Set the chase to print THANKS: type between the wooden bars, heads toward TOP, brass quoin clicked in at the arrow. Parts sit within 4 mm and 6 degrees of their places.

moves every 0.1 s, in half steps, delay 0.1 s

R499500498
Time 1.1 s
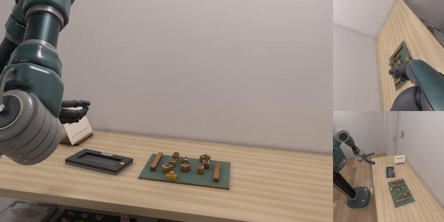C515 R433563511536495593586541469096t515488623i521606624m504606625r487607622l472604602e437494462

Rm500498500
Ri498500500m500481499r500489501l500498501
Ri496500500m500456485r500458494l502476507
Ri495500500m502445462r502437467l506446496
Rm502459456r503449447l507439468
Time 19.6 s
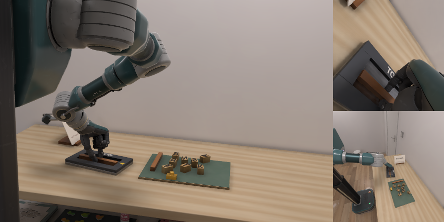C515 R447625553528595485539503592007t515533623i516563625m507545562r490542556l478542551e486533508

R490494481482500508500
R488498474486500507500t500495501
R488500476i500499500
R494502484t500494501
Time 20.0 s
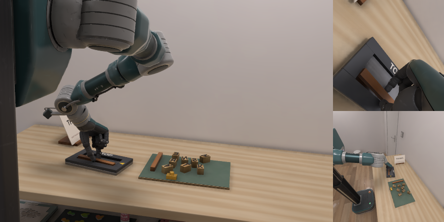C515 R445624551524594475538514591006t514533623i515564625m507545562r490542556l478542551e488531508

R498502493
R500500500
R501498504
R502488507t501501500i500497499
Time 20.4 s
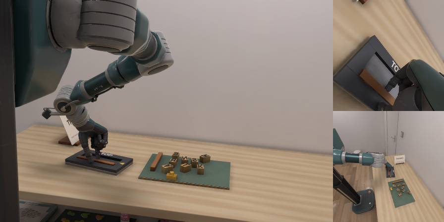C515 R445624549523594474538516591012t514528624i515564625m507545562r490542556l478542551e488532507

R502472507t501503500
R501470504i499500500m500499503r500499502l500499502
R500482502t500501500i500502501m500499504r500499504
Rm500499508r501497505l501498505
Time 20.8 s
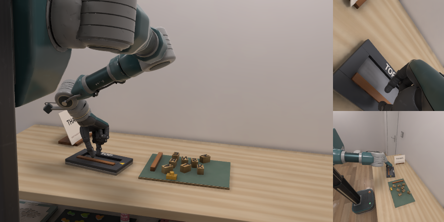C515 R445620551523594474538515591009t515530624i515563625m507544564r490542557l478541552e489529508

Rt500499500r500499506l501499503
hold
R500490498t500498500i500501500m500500502r500501503l501499503
R502472499498498500500m500500502r500500502
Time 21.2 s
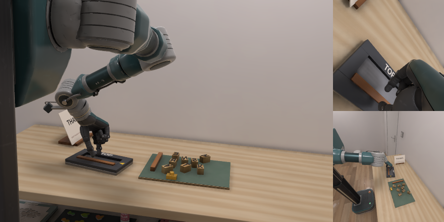C515 R445620551523594474538515591010t515529624i515565626m507544570r490540563l478540556e489529508

R513466499500492498500m500500502r500500502
R527474501501480496500m500500502l500500502
R537488501501470496500m499500502
R537494501502464499500
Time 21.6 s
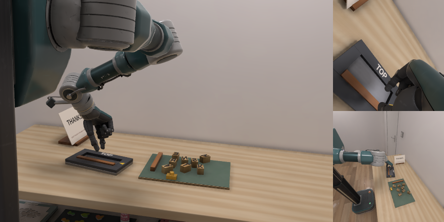C515 R449615551526594476532515594012t515528624i515566626m507543573r490540566l479539559e494524508

R531498500502462499500m500500501
R529498501503462497500
R529498499503462497500
R531498500505462497500
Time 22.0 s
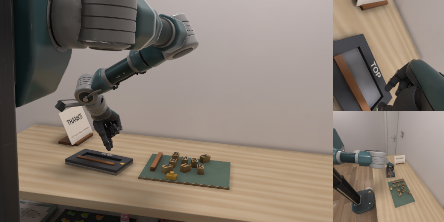C515 R457614552534593487503513599012t515528624i516566626m506543574r490540566l479539560e503520505

R531498500504464499500
R531500500502464499500
R531500500502462499500
R531500500504462499500
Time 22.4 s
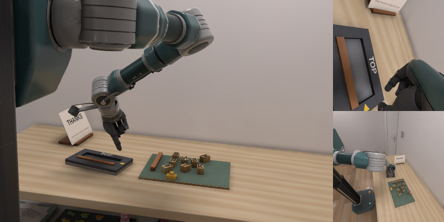C515 R464614553537593499476511596012t515528624i516566626m507543574r490540566l479539560e512516501

R531498500504462499500e547498469
R531498500504462499500e551504463
R532500498504462501500e552508460
R532500498504464501500e550510457
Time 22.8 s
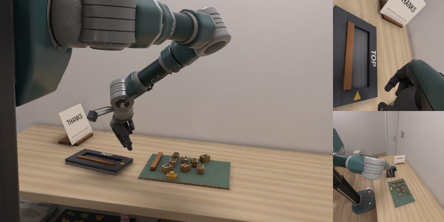C515 R470614554536593510453508588012t515528624i516566626m507543574r490540566l479539560e522515495

R533498500504464501500e543510460
R533500500504462501500e539502462
R532500502504462501500e531498469
R532500502504462501500e519482482
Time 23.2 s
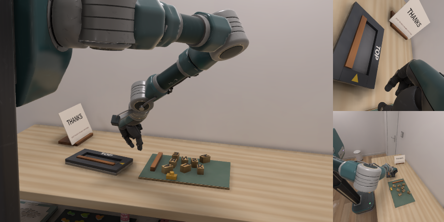C515 R478614554530593523428505570012t515528624i516566626m507543574r490540566l479539560e531516487

R534500503504462501500e507466496
R533500500504462501500e499460504
R533500500502464500500
R533500500502464500500
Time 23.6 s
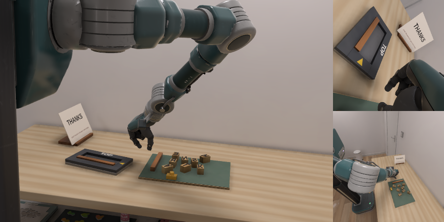C515 R485614555521592533412503547012t515528624i516566626m507543574r490540566l479539560e533511484

R532502502503464503500
R532504502503466503500e492494508
R531508500500474500500e494506507
R527514499500482500500
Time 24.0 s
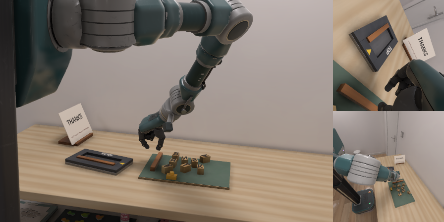C515 R491614556511591539404500526012t515528624i516566626m507543574r490540566l479539560e531506487

R519514499500490500500
hold
hold
R496500499500500500500
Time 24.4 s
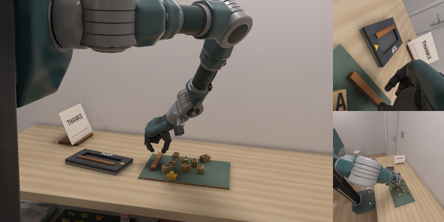C515 R496617556508591540402500518012t515528624i516566626m507543574r490540566l479539560e531508487

hold
hold
R496518499
R496538501500502500500
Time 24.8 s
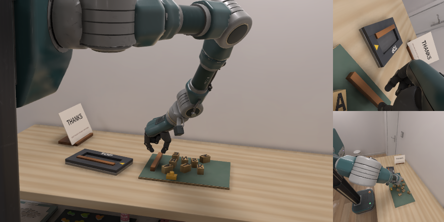C515 R496617556507591540402500518012t515528624i516566626m507543574r490540566l479539560e531508487

R496544499
R498532500
R497518497
hold
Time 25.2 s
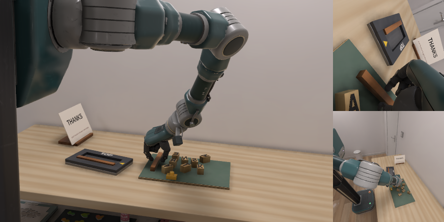C515 R495626557508592540402500518012t515528624i516566626m507543574r490540566l479539560e530515488

hold
R498498500
Rt500502500i500497500
Rt500504500i500495500
Rt500504500i500495500
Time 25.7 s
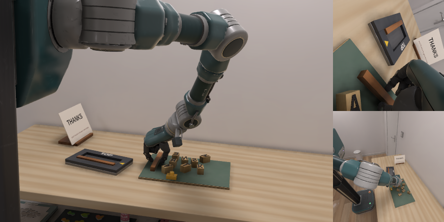C515 R495626557508591540402500518010t515529624i516564626m507543574r490540566l479539560e530516488

Rt500504500i500494500
Rt500504500i501494500
Rt500504500i500498500
Rt500504499i501494498
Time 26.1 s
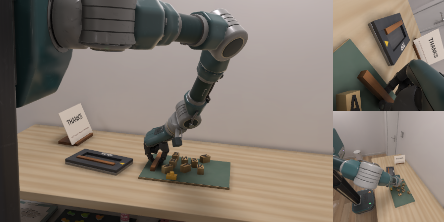C515 R495626557508591540402500518004t515532625i516559626m507543574r490540566l479539560e530516488

Rt501509497i502489496m500500497r500500497l500500498
R499496498t501513495i502485494l501500497
R499478498t501514495m500500497r500500497
R496460499500502500500t501515495i502486495m500500497r500500497l501501497
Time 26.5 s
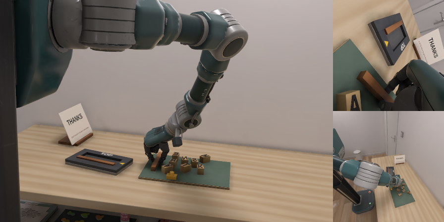C515 R495626557508591540402500518003t515533624i516558625m507543572r490540563l479539557e530516488

R482454499500510500500m500500497r500500497
R466462497500522500500m500500497l500500498
R459476498500530500500m500500497r500500497l500500498
R461490500500536500500
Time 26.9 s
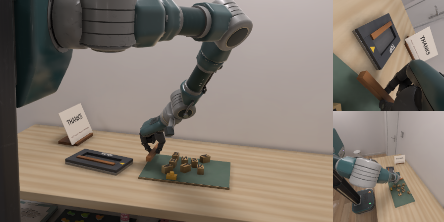C515 R491617557512591539404500529003t515533624i516558625m507544568r490540560l479540555e531509487

R463496501500538500500t502514496m500500497r500501497l500501498
R463498499502538500500
R463496499502536500500m500500497l500501498
R465498499500538500500
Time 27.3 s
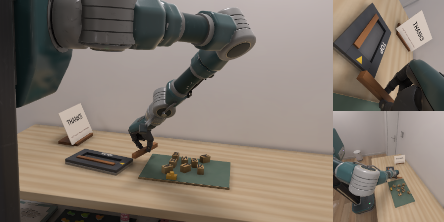C515 R484617557522592534416500554003t515533624i516558625m507544565r490541557l479541552e534515483

R465498501500538500500m500501498r500501499l500501499
R463498501500538500500
R463498501502538499500
R465498499502538499500r499501499
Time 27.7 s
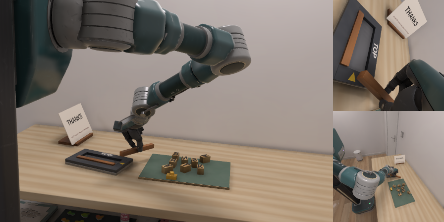C515 R477616557530592526434501575003t515533624i516558625m507545563r490542556l478542551e533525483

R465498499502538500500
R465498501500538500500
R463500501500538500500
R465500501500538500500
